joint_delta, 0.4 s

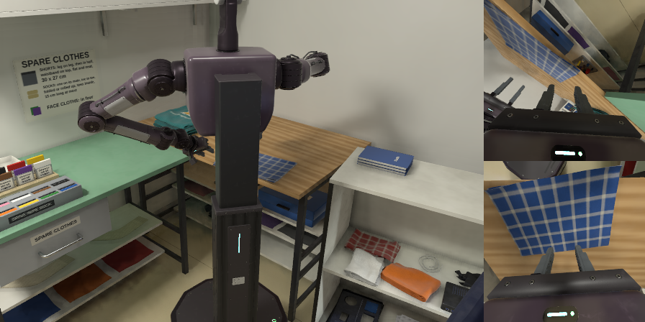R joints 86 47 -105 114 -78 -18 24, 422 -207 942, 11 -12 -99, 74 67 1, 42. L joints 27 60 -90 124 15 -26 75, 356 35 902, 54 -60 -58, 40 80 -45, 39. Torso joints 820. Base. Camera -1297 264 1661, 88 -21 -43, -22 -97 2

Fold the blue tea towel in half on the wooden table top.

R553459433436549559461500 L464481507445551613597500 B500500500
